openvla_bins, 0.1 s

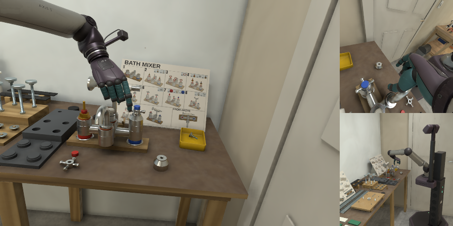R -137 -30 607, 15 85 50, 57 33 -75, 41, tips 15 8 125, 15 85 126, 6 43 74, -10 40 66, -22 39 60. Base. Camera 407, 12 -92 -36

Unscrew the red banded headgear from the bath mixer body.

112 120 131 128 128 127 111 128 128 128 128 128 128 128 128 128 128 128 128 128 128 128 128 128 128
